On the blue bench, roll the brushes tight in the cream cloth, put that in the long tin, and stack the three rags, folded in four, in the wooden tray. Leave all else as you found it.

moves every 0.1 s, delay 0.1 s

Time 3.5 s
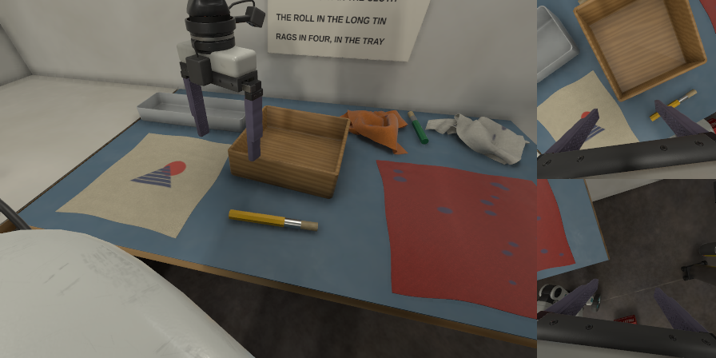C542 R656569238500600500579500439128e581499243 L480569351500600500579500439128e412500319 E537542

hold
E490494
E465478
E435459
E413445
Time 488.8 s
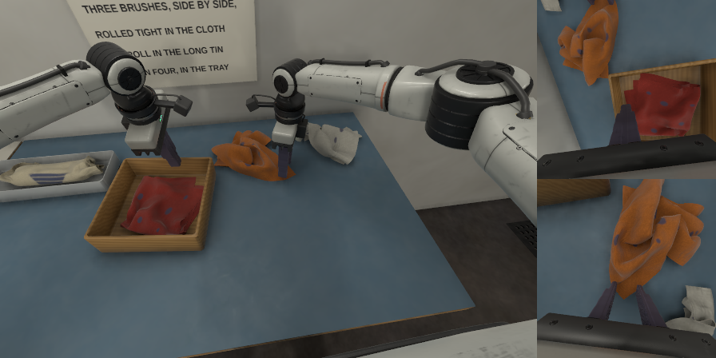C550 R512630367500600500527500596044e561544314 L442611356500598521502521402000e398546281 E490550

hold
hold
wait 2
R501503500500500500496
hold
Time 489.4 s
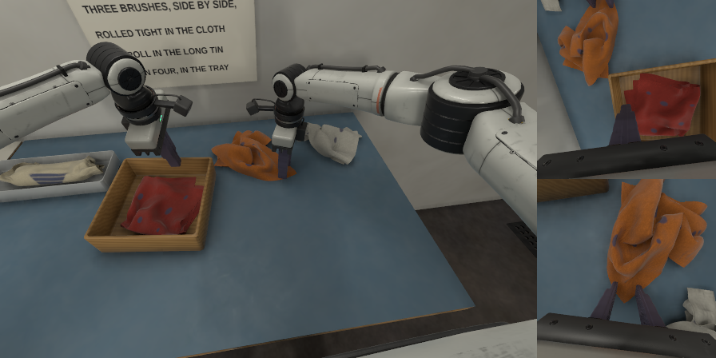C550 R512632368500600500526500596041e561545314 L442611356500598521502521402000e398546281 E490550

R500503500500500500496
R500503500500500500497
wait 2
R501503499500500500509
hold
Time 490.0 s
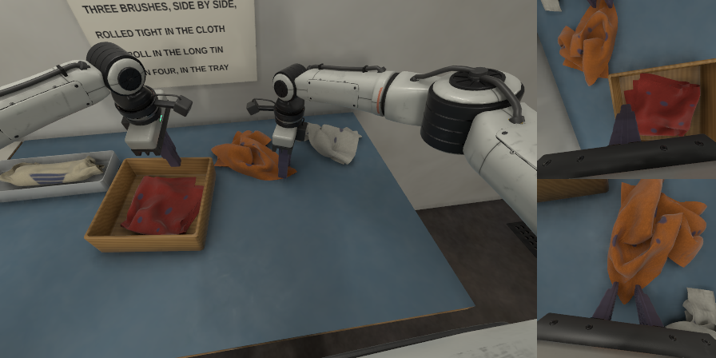C550 R512632368500600500526500596037e561545314 L442611356500598521502521402000e398546281 E490550

hold
hold
R500503499499500499496
hold
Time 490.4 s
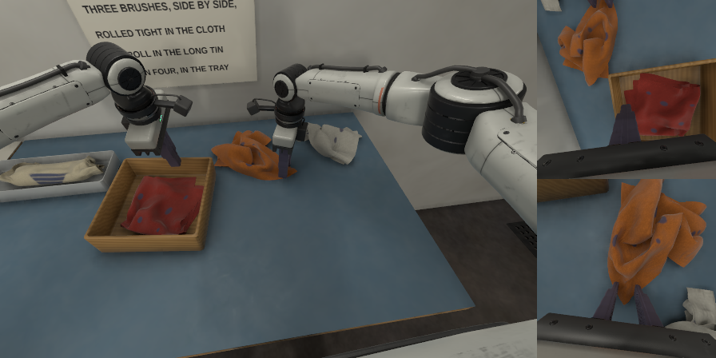C550 R512632368499600500526500596036e561545314 L442611356500598521502521402000e398546281 E490550

R500503499500500500496
hold
R501503500500500500497
hold
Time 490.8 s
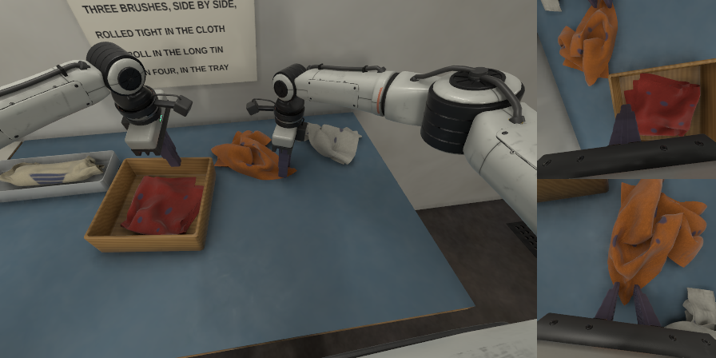C550 R512632368500600500526500596032e561545314 L442611356500598521502521402000e398546281 E490550

hold
hold
hold
hold
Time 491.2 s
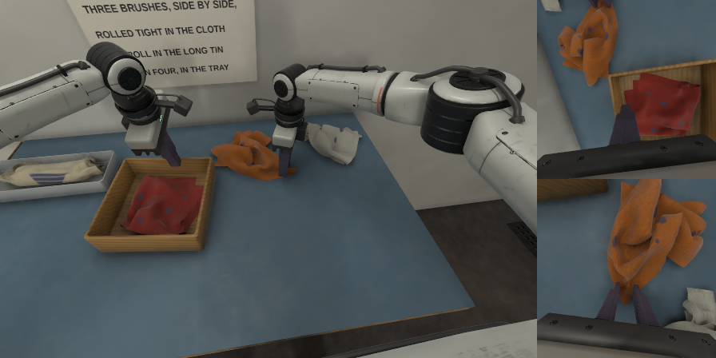C550 R512632368500600500526500596029e561545314 L442611356500598521502521402000e398546281 E490550

R500503499500500500496
hold
R501503499499499500497
hold
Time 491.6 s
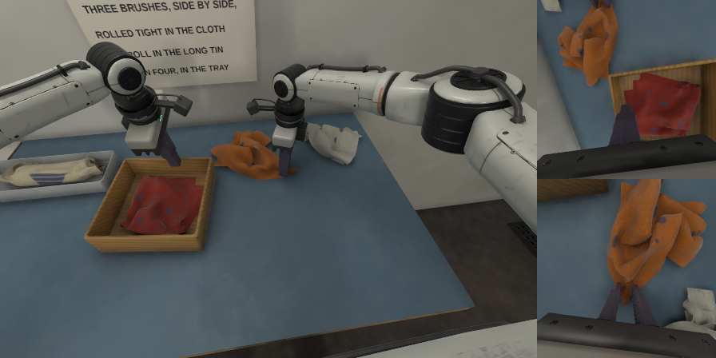C550 R512632368499600500526500596022e561545314 L442611356500598521502521402000e398546281 E490550

R500503499500500499500
hold
R500503499500500500496
hold
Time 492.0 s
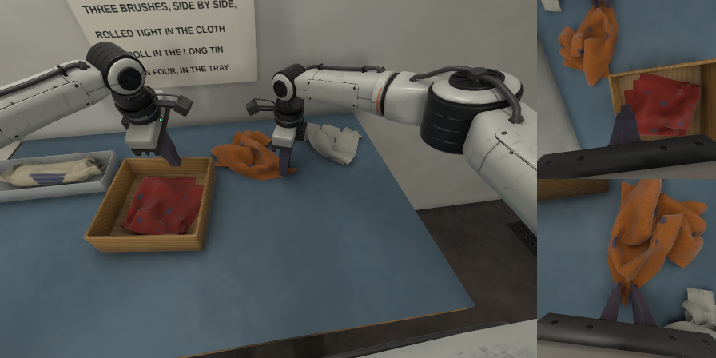C550 R512632368500600500526500597022e561545314 L442611356500598521502521402000e398546281 E490550

R501503499499500500497
hold
hold
hold
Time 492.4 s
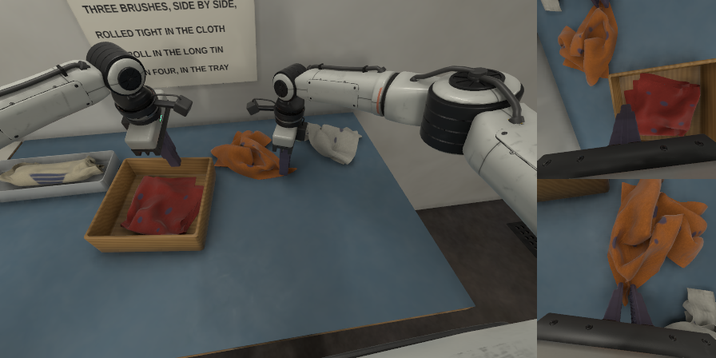C550 R512632368500600500526500597015e561545314 L442611356500598521502521402000e398546281 E490550

R500503499500500500496
hold
hold
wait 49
R501503499500500499497
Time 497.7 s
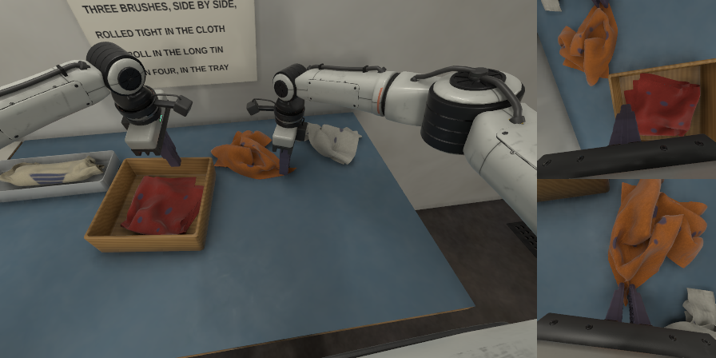C550 R512632368500600500526500597011e561545314 L442611356500598521502521402000e398546281 E490550

hold
hold
hold
R500503500499500500497
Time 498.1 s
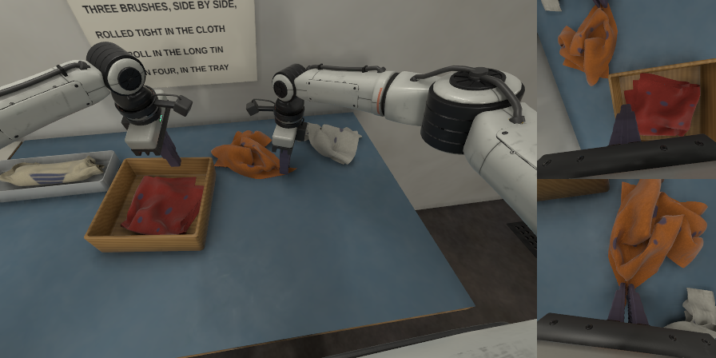C550 R512632368500600501526499597007e561545314 L442611356500598521502521402000e398546281 E490550

hold
hold
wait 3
R502489497502501500500e513487500 L501492497500499498506
R504476494503501501500e522479501 L502485494501498497507
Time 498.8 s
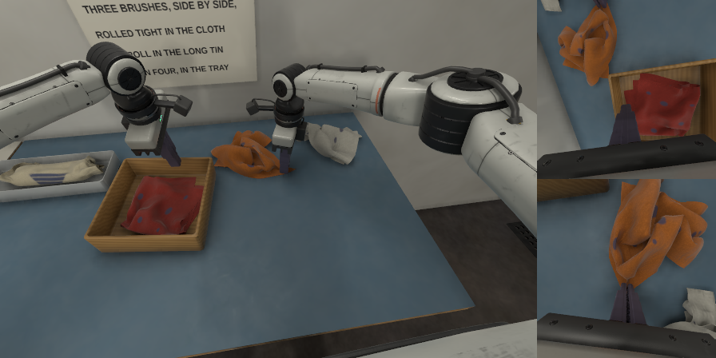C550 R512632368500600500526500597003e560546314 L442611356500598521502521402000e398546281 E490550

R505468494504501501500e524476500 L503482491501498496500
R505468493504501501500 L504483490500499496509
R505469493504502500500 L504484491500499496500
R506470492504502500500 L505485490500498496500
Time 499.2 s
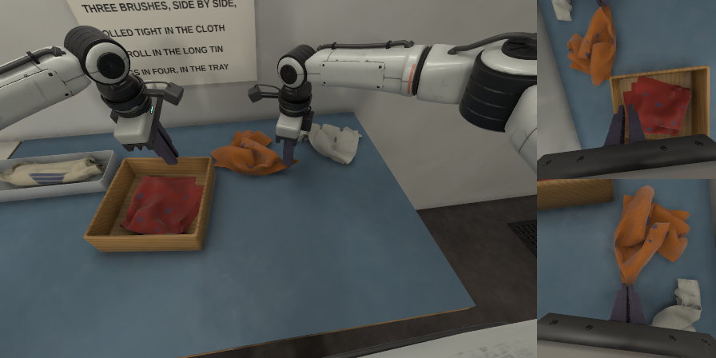C550 R514619365499600506527494596003e570535313 L443603352504598522505521402008e394543279 E490550

R506469491504502501500 L505487489500499495500
R507469491504502501500 L505488489500499495505
R507469491505502501500e519480492 L506489488500499495500
R507469490505502501500e519480491 L507490487500498495500
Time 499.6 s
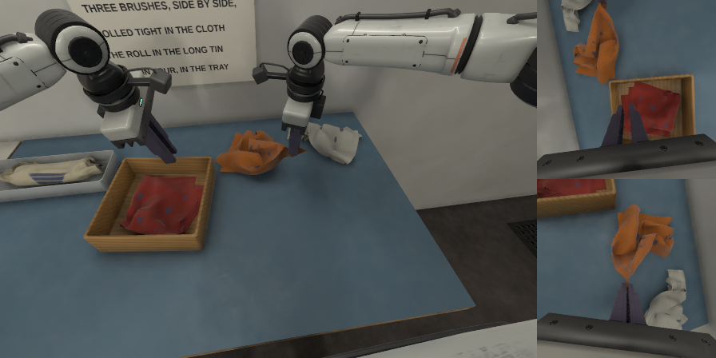C550 R516605361498599513530488594003e579527311 L445597348511597522509521403013e390542276 E490550

R508469488505503501500e520483490 L507490486500498495500
R509469488506503501500e520484489 L508490486500499495505
R510469487506503502500e521484487 L508491485500499495500
R511469486506504502500 L509491484500498494500
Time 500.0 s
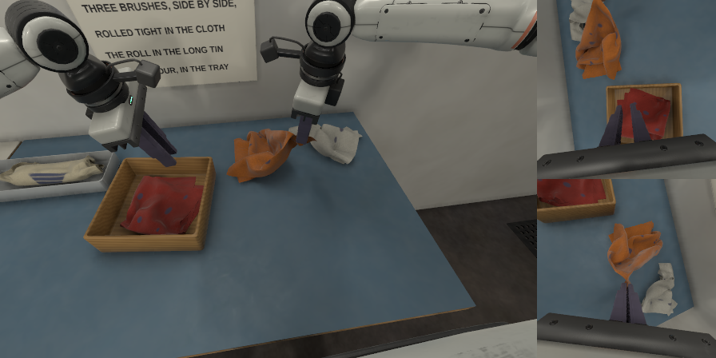C550 R521590356497597524535478591003e591517304 L449592341519596523513521403018e385542271 E490550

R511469485506504502500 L510491483500498494500
R511469485506504502500 L511492484500499494505
R511469485506504502500 L511494484499499494500
R512469485506504502500 L511495483499499494500
